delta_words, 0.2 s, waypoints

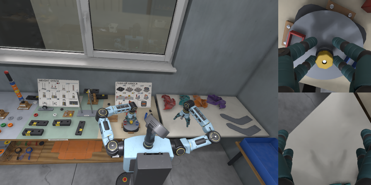R 508 1029 873, 0 100 -1, -81 1 59, 112, tips 19 -66 131, 19 66 131, -19 66 131, -19 -66 131. L 33 1170 957, -3 100 7, 90 0 44, 22, tips 19 19 131, 19 -19 131, -19 -21 132, -19 21 132. Base. Camera 1236, 7 64 77, 99 -10 0

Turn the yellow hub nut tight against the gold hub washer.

R right 0 tipaway 0t500500500i500500500m500500500r500500500 L right 12 down 1 away 2 cw 40 open 1t500501500i500500500m500506498r500495498 B500499500
